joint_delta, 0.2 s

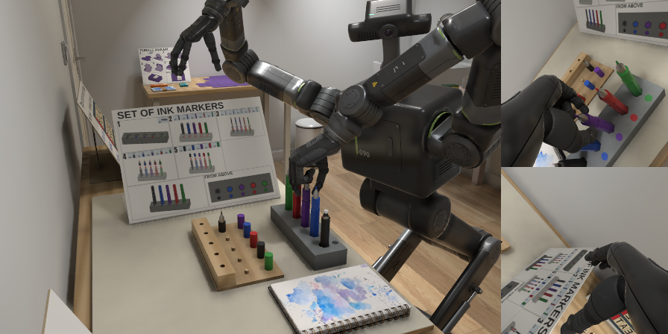R joints 141 62 -74 97 -87 107 -145, 449 -340 372, 0 0 -100, 100 0 0, 96, tips 15 -12 123, 21 106 124, 4 106 125, -13 107 122, -28 104 102. L joints 169 21 -140 132 96 -21 60, 400 37 138, 0 0 -100, -77 64 0, 12, tips 15 -28 124, 15 -66 126, 6 -44 74, -10 -40 66, -21 -39 59. Torso joints 150. Base. Camera 1026 709 536, -54 -77 -35, -81 58 -2

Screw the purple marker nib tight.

R499501500501500499500500 L496469550513412378784500t500500500i500501500m500499500r500500500l499500499 B500500500
